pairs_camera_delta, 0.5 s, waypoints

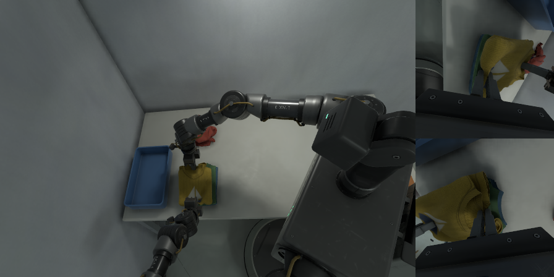R -70 141 1137, 14 71 69, 5 -70 71, 5. L -55 295 1045, 12 -11 99, -8 -99 -10, 8. Base. Camera 1074, -14 -55 -83

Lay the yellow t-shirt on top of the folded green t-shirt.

R: position x=+19 y=-1 z=+3 rotation rx=+0.0 ry=+0.1 rz=+0.0 grip=+2 | L: position x=+0 y=+1 z=+2 rotation rx=-0.4 ry=+0.0 rz=+0.0 | base forward=+0 left=+0 turn_left=+0.0
